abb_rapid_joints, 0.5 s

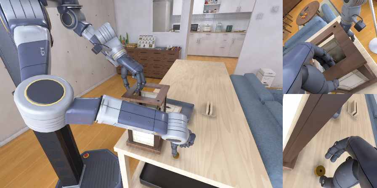R joints 59 58 -97 52 106 -47 -73, 535 -326 46, 0 0 -100, 64 77 0, 39, tips 15 20 124, 24 74 126, 6 74 126, -10 40 66, -21 39 60. L joints -19 48 -57 94 13 -94 53, 376 -179 259, -2 -3 -100, -89 46 0, 24, tips 15 -26 125, 24 -65 125, 6 -65 125, -10 -43 56, -22 -41 51. Torso joints 707. Base. Camera 362 -698 512, 8 88 -47, 99 -11 -3
T_ROB_R: MoveAbsJ [59.3,57.8,-96.8,52.4,105.7,-47.2,-72.7], vmax, fine, tool0;
T_ROB_R: g_MoveTo 38.6;
T_ROB_R: Set_thumb [14.8,20.1,124.4];
T_ROB_R: Set_index [23.7,73.5,125.6];
T_ROB_R: Set_middle [6.4,74.0,125.6];
T_ROB_R: Set_ring [-9.8,40.3,65.9];
T_ROB_R: Set_little [-21.4,38.6,59.9];
T_ROB_L: MoveAbsJ [-18.7,48.0,-57.1,94.2,13.3,-94.4,53.2], vmax, fine, tool0;
T_ROB_L: g_MoveTo 24.4;
T_ROB_L: Set_thumb [14.7,-25.8,124.5];
T_ROB_L: Set_index [23.5,-65.5,125.1];
T_ROB_L: Set_middle [6.5,-65.0,124.7];
T_ROB_L: Set_ring [-9.7,-43.0,56.0];
T_ROB_L: Set_little [-22.0,-41.5,50.6];
Set_torso [706.9];
Set_base [0.0,0.0,0.0];

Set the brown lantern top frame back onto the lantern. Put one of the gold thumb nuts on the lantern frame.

T_ROB_R: Set_thumb [14.8,20.0,124.5];
T_ROB_R: Set_middle [6.3,74.2,125.6];
T_ROB_R: Set_ring [-9.9,40.3,66.0];
T_ROB_R: Set_little [-21.1,38.6,59.9];
T_ROB_L: MoveAbsJ [-18.8,47.9,-57.4,94.1,12.8,-94.2,53.3], vmax, fine, tool0;
T_ROB_L: g_MoveTo 9.4;
T_ROB_L: Set_thumb [16.7,-51.4,116.5];
T_ROB_L: Set_index [22.5,-55.5,122.1];
T_ROB_L: Set_middle [5.5,-51.0,118.7];
T_ROB_L: Set_ring [-9.9,-42.4,55.8];
T_ROB_L: Set_little [-21.7,-41.5,50.4];
